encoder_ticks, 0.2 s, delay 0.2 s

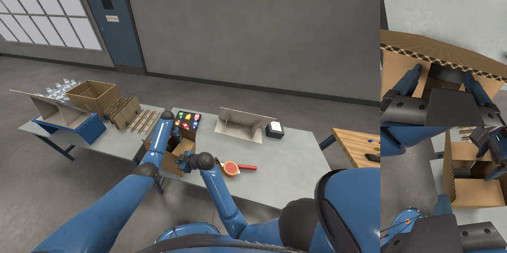R joints -22 -5 132 17 -86 -35, 441 2 279, 46 50 -73, 84 -51 18, 0. L joints -19 42 59 1 -96 -12, 657 16 209, 9 -5 -99, -52 -86 0, 94. Torso joints 745. Base. Head -9 47. Camera 107 -13 911, 67 -11 -73, -16 -99 0
1796,1986,3546,2242,1064,1645,0,1837,2528,2720,2062,960,1908,94,745,0,0,2048,1944,2584

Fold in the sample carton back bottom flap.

1794,2075,3452,2244,1070,1646,0,1837,2529,2714,2063,965,1907,94,745,0,0,2048,1944,2584
